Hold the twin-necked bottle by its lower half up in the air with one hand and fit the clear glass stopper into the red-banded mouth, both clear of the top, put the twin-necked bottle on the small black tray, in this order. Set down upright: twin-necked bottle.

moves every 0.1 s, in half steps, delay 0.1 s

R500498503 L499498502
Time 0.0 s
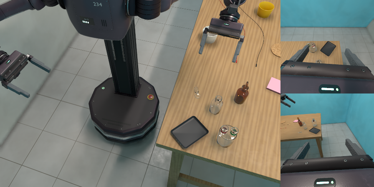C556 R406673381584538462461495408110e324675474 L562676405470562428409504541110e561671515

R502500501 L499502502501498498500
R504504501501500498500 L498508499503496500460
R508508499502502497500 L498518493508494499460
R514510495505502496460 L494528488514490498460
R519514492506502495460 L493540482518486499500
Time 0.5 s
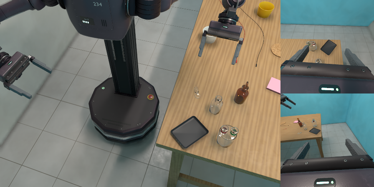C556 R408675380585537462460498408096e324676473 L561680403474567430407502537109e562670514

R523520490509502494460 L493552477521482499500
R527524488510504493464 L493560480524478495460e518470476
R531528486512504491500 L491564488525478497466e513452483
R537532485513504490500 L492570501525478497500e512458484
R541534483514506488500 L492574514525478497500e512476481
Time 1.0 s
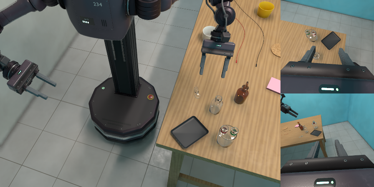C556 R416682376586535464458511410046e328682467 L559698398488582444402498518063e566661508

R545534481516506489500 L494580528525480497500e508484486
R546538480516504489500 L496586542524480498500e501488496
R543536480516506489500 L495584552522482497500e498492503
R542536482516506489500 L496582558520484497500e493492510
R539534482514506488500 L495580559517486498500e491492516
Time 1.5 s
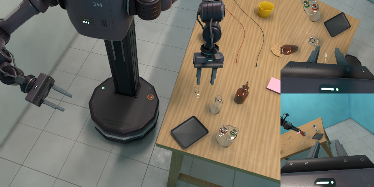C556 R429693369588532465455530416046e335689460 L558721409498593463400498499046e566657508

R538532484513504490500 L495574559514488498500e489500517
R532528484512504491500 L496568558511490499500
R527524488510504493500 L496562555508492499500
R522520491509504494500 L497552550506496499500e483474515
R518514493506504495500 L497540540506496499500e492430501
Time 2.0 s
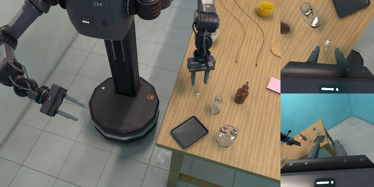C556 R438701365589528465455543421046e341695455 L557740424502596472400499490046e562655515

R514510495504502495500 L497528530e497424485
R508508496502500497500 L499518522e496454489
R504504498 L500510513500500500500e498482496
L500502507
R499498504
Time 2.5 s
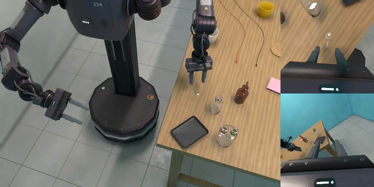C556 R441703363590527465456546423046e343696454 L557745429503597474401500489046e560643513

hold
hold
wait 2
R496496505 L498498503
hold
hold
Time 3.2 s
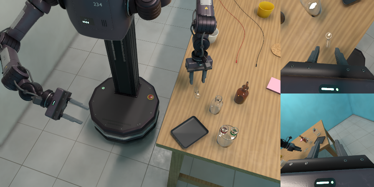C556 R440702364589527465456546423046e343696454 L557745429503597474401500489046e560643513

L499498502
hold
L499500502
L497506500
L500512497500502500500
L500522493500504500500
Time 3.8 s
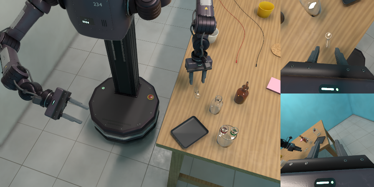C556 R440702364589527465456546423046e343696454 L557746428503597474401500489046e561644512

L499530492
L499530492498502499500
L499528494
L500522497
L498516499500500500500
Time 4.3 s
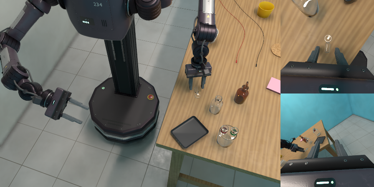C556 R440702364589527465456546423046e343696454 L557755426502597474400500491046e566647506

L498510499
L500506500
hold
hold
L499498502500500500493
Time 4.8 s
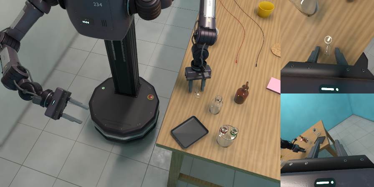C556 R440702364589527465456546423046e343696454 L557757425502597474400500491046e567648505

hold
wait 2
L498498503500500500493
L498498503500500500493
L499498502500500500493
L499498502500500500493
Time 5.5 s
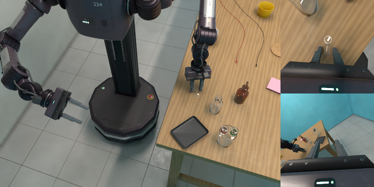C556 R440702364589527465456546423046e343696454 L557757425502597474400500491029e567648505

L499498502500500500493
L499498502500500500493
L499498502498500499493
L499498502498500499493
hold
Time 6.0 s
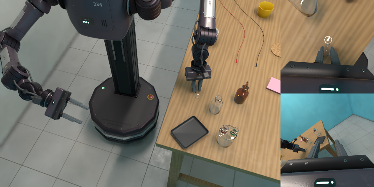C556 R440702364589527465456546423046e343696454 L557757425502597474400500491018e567648505

L500498503500500500493
L500498503500500500504
hold
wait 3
R504502501501502498500 L499492502
R508504499 L497482500
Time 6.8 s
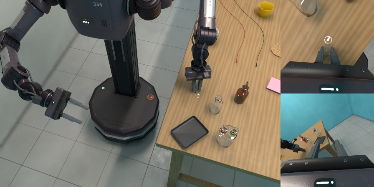C556 R440702364589527465456546423046e343696454 L557757425502597474400500491018e567647505

R512506497504500498500 L492472491497502500500
R518510493505500496500 L483464479493504502500
R526514489505502496500 L468464456486506505500e503512500
R530518488505504496500 L455466433481510505500e513524487
R535520484506504495500 L447468421478512506500e519528475
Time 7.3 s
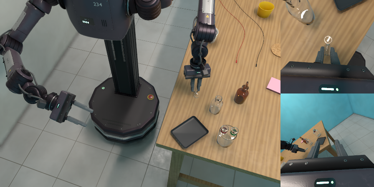C556 R446706361590526465456550426046e348699451 L552749417499594467400497495018e567649505

R541524483508502493500 L440468417476512509500e520532470
R542526482509502494500 L437468414474512508500
R541522483509504494500 L436468416474512508500
R539520485508504493500 L432468418471512508500e521530453
R539522485508504493500 L431468419471512508500e519532452
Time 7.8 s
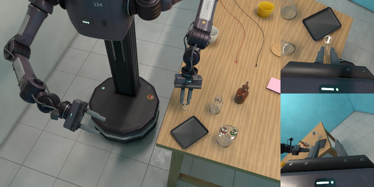C556 R458713356590524464457559431046e358702446 L535740393487584447401490508018e573657494

R537520485506502495500 L430470424471514508500
R533518487505502496500 L426472426471514508500
R529512489504502498500 L422474428470514510500
R526510489504502498500 L420476431470514510500e510518424
R522506491e517504491 L416480436470514510500e507520415
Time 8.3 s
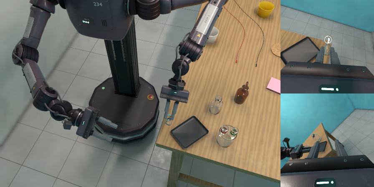C556 R468718351590523464458564436046e367704442 L515733371473565429404487524018e577662476

R519504495e523498490 L415482440468514508500
R516502495 L417484444468514508500
R517502498 L419488451470514510500
R511502499 L423492459471514508500
R508500499 L433492466475512506500
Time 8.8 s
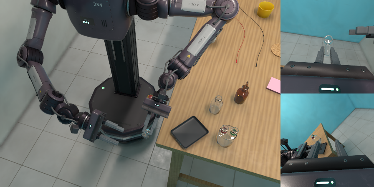C556 R473720349590523464458565436046e371703440 L492729354458540419410488541018e575665449

R506500499 L449494478481508505500
R503498502 L467496487488506503500
L485498496
L494498501497500500500
hold
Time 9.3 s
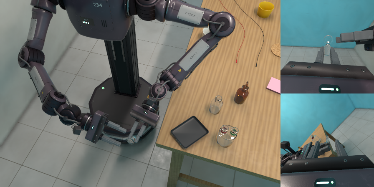C556 R474720349590523464458565436046e372703439 L482728349452528417413491548018e571667439

R499498502 L500498503
hold
R503498500
R507500500
R512502497
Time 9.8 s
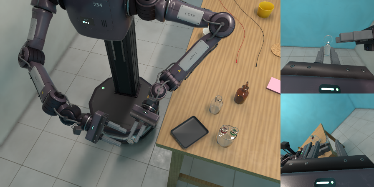C556 R475720348590523464458565436046e373703439 L482728349452528417413491548018e571667439

R516502495
R518502493
R516504495
R515502497
R514500498 L498498503
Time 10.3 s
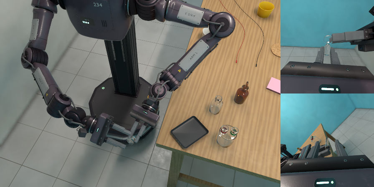C556 R480722346590523464458565436046e378702436 L482728349452528417412491547018e571667439

R508502499
R504500501
R502498501
hold
hold
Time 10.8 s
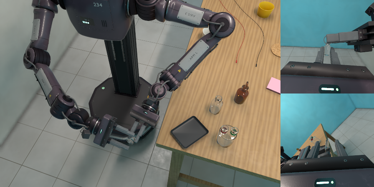C556 R482722345590523464458565436046e380701436 L482728349452528417412491548018e571667439

R498498503497500500460
R498498503497500500460
R498498503500500500460
hold
hold
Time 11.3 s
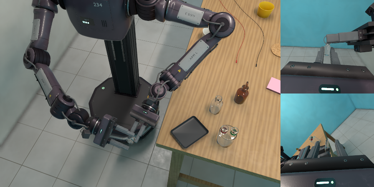C556 R482722345590523464458564436032e379701436 L482728349452528417412491548018e571667439

R500498503500500500468
hold
R498498503
hold
hold
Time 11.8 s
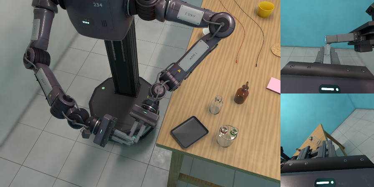C556 R482722345590523463457564436006e379701436 L482728349452528416412491547018e571667438

hold
hold
L498498503500502500529
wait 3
L500498503
hold
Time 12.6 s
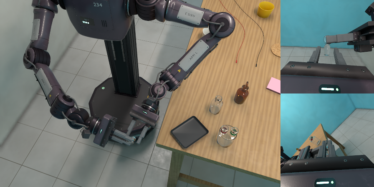C556 R482722345590523464458564436006e379701436 L482728349452528417413491548047e571667439

L502496507
L505494514
L513492523500498500500
L525490529502496501500
L542496524503488500540
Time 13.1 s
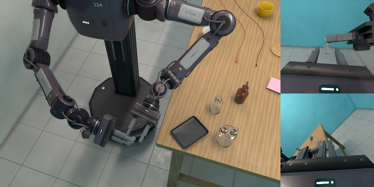C556 R482722345590523464458564436006e379701436 L484727353453528416412491547046e573666444

L557502511503478500540
L565510497504472498540
L573516490507466498540
R500494503497498500500 L577516488506464499533
R502488507494498501500 L579516492507464498500
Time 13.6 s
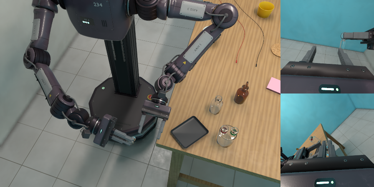C556 R482722345590523464458564436006e380701436 L502730353475532409403490523081e575665450

R507478513490496503500 L581516499507462498500
R513468520483492502500 L580516504505462496500
R519456525476490505500 L578516507505464496500
R521450529474488505500 L577516511507464498500
R522446530472488507500 L578516517506462499500
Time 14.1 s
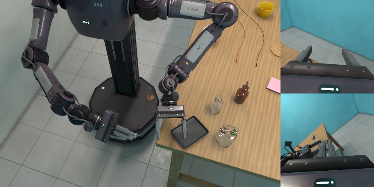C556 R486714349592520466461552424006e377699435 L525735353508538408401492488092e575664451

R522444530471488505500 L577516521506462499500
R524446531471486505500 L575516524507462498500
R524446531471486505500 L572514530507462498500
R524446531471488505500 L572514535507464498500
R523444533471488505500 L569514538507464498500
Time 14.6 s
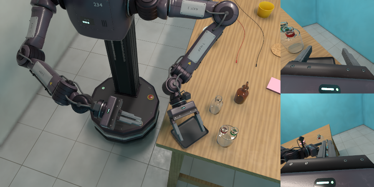C556 R493699357595517473469526409006e376693432 L547740359541544420412495453092e576663453

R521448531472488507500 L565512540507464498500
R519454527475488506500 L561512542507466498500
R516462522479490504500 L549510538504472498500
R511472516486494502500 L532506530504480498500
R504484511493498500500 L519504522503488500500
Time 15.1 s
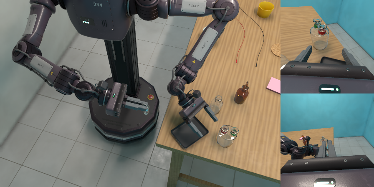C556 R499687364596517479478502403006e376687430 L563743368563546438430499428092e576664458

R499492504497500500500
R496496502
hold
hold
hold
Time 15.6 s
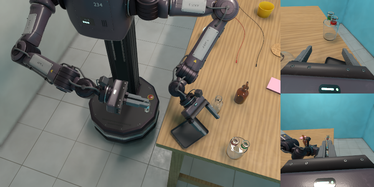C556 R499686364596516479478500402006e376686429 L565744370565547441433500426092e577664458

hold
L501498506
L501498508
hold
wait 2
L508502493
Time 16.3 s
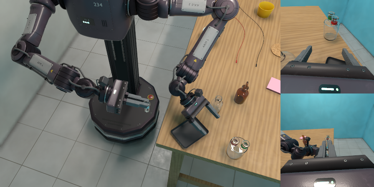C556 R499686364596516479478500402006e375686430 L565744370565547441433500426092e577664459

L518504483500502500500
L529508469500506500500
L541512456500508500500
L547516448500508500500
L547516445500508500500
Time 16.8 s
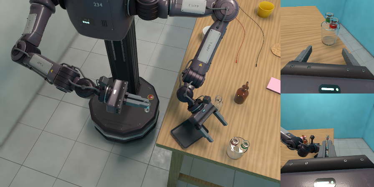C556 R499686364596517478478500402006e376686429 L574747360562547437429500429092e576665455

L545516451500506500500
L541516456500504500500
R499498504 L534514463
L529510469
L524504478
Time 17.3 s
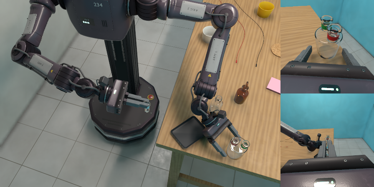C556 R499686364596517478478500402006e375686430 L585752347560547436427500432092e574665447

L518502483
L511500489
L506498495
L503496500
hold
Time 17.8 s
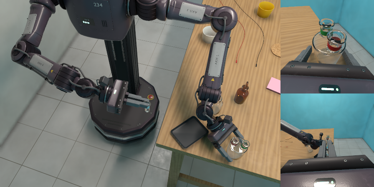C556 R499686364596516479478500402006e375686430 L589753344560547436427500432092e573665444

L499496502
L499498502500500500460
L499498502500500500460
L498496503498500499460
L498496503
L498498503500500500460
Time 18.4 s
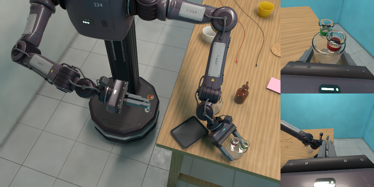C556 R499686364596516479478500402006e375686430 L589753344560547435427500432070e573665444

L500498503500500500490
L500498503500500500490
L500498503500500500490
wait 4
L499490502
L498478503
L490458503500504500500
L479442504500510500500
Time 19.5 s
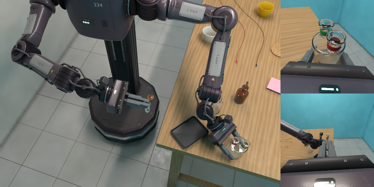C556 R499686364596517479478500402006e376686429 L589750344560547435427500432070e574665448

L460436507498518499500
L443440509498524499500
L429454511499530502500
L420468512499536502500
R500498503 L417476512498538499500
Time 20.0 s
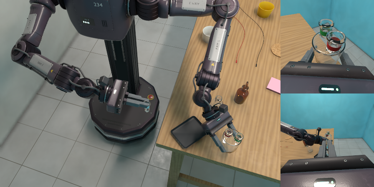C556 R499686364596516478478500402006e375686430 L574736345544547424413500450070e577663462

R503496502 L416478511498538499500
R508496503 L415478513500536500500
R511496506 L413478514500536500500e503498520
R514496505 L414480517499538502500e500500520
R516496505 L414478517499538502500e499500517
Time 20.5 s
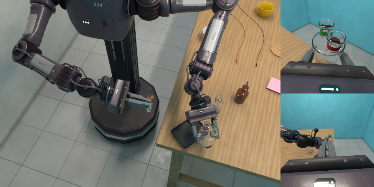C556 R501686364596516479478500402006e378686429 L550730349514547413401500484070e577661469

R518494506499498502500 L414478517500538500500
R516494505 L415480516500538500500
R519496505 L414480517500538500500
R523498503 L417480520500536500500
R528500499 L429482516500530500500
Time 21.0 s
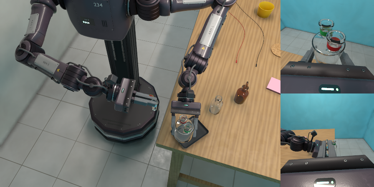C556 R507685365596517479479500402006e383684427 L527725353482547414402500521070e577660471

R534502498 L443484515499524502500
R536502495 L464490510499516502500
R535504497 L484494505e501508496
R527508498 L495496504500502500500
R516510499
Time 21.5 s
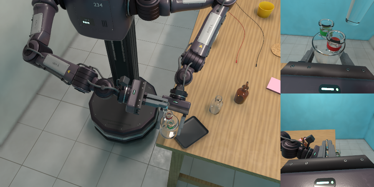C556 R517686363596517480479500402006e392683426 L516723355468546417407500536070e577661471

R506510502 L498496503
R499508502
R498502503
hold
hold
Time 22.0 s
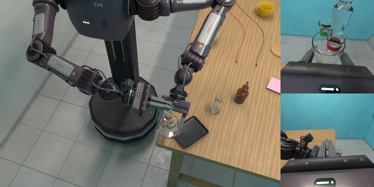C556 R519689363596517479479500402006e393683426 L516723355468547418407500536070e577660471

hold
hold
R496496505 L499498502
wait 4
R499498502
R499502502
R499504502
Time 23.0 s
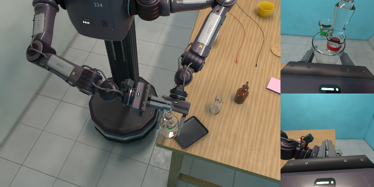C556 R519689363596517479479500402006e393684426 L516723355468547418407500536070e577661471

R499506502
R498506503
R498508503502500501500
R498512503
R498516503
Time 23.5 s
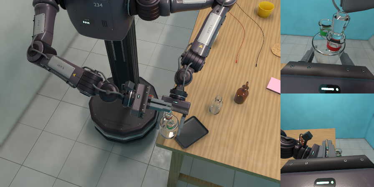C556 R519692362596518480479501402006e393684426 L516723355468547418407500536070e577661471

R498518503
R498516503
R498516503
R498514503
R498510503
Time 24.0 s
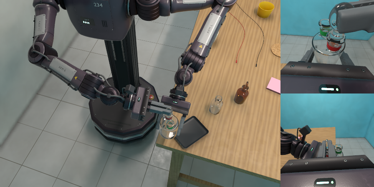C556 R519697363596518480479501402006e393687427 L516723355468547418407500536070e577661471

R498510503 L498494503
R498514503
R498514503
R498514503500500500500
hold
